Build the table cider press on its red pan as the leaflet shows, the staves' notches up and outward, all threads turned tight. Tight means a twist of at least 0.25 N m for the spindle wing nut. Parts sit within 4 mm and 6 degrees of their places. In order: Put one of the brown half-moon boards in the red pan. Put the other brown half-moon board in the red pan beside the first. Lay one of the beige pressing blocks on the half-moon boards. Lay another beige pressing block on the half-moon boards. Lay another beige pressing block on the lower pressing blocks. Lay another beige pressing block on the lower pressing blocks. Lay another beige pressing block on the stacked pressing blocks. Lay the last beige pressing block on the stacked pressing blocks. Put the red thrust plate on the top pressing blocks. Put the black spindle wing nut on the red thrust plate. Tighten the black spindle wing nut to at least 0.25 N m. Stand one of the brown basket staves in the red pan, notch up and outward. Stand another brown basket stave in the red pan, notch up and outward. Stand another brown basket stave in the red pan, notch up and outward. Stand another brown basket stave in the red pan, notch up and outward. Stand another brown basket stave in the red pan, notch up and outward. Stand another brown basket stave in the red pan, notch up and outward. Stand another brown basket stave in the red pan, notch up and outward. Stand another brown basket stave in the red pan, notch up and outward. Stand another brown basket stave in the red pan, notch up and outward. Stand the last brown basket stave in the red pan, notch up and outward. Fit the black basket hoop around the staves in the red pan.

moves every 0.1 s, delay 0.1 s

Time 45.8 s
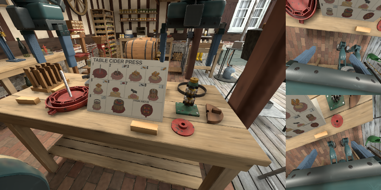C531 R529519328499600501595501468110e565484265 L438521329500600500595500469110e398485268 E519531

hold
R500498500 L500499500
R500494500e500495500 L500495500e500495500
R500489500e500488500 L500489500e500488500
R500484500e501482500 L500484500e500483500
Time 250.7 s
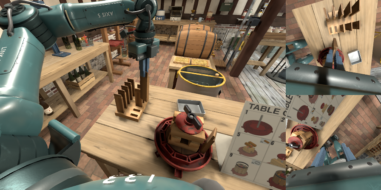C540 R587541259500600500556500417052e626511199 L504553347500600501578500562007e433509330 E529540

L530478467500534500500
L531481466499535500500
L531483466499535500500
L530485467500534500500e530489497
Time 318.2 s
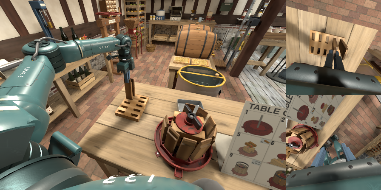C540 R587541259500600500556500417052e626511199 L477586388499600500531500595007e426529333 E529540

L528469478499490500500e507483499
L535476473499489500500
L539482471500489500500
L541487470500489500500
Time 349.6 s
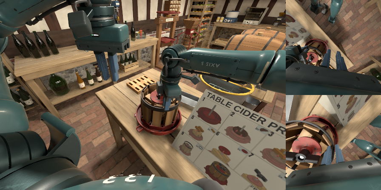C540 R525582333500600498510498400013e574519278 L477541318500600500402500522018e407512317 E529540

R507460490500500500540e507476491
R511459483500500500540e514474486
R515461477500500500540e520476483
R518466472499500500538e525479480
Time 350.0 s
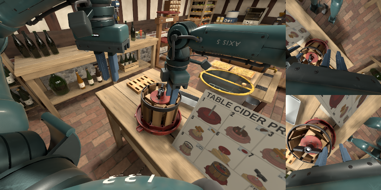C540 R528565328500600498510498400047e580509273 L477541318500600500402500522018e407512317 E529540

R520471468
R521477466
R520483467
R516491474
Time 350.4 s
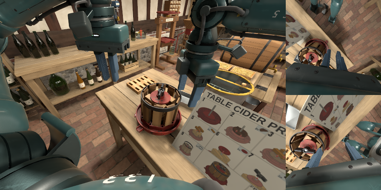C540 R537554314500600498510498400080e592502263 L477541318500600500402500522018e407512317 E529540

R511498483
R505501492
hold
R500500500
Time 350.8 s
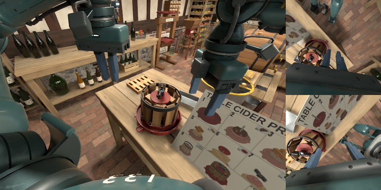C540 R540552308500600497510497401080e596502259 L477541318500600500402500522018e407512317 E529540

hold
hold
hold
hold
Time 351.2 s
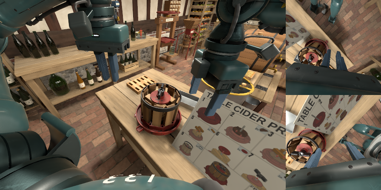C540 R541552308500600497510497401080e596502259 L477541318500600500402500522018e407512317 E529540

hold
hold
hold
hold
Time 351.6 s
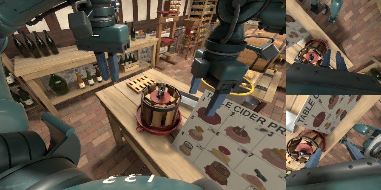C540 R541552308500600497510497401080e596502259 L477541318500600500402500522018e407512317 E529540

done
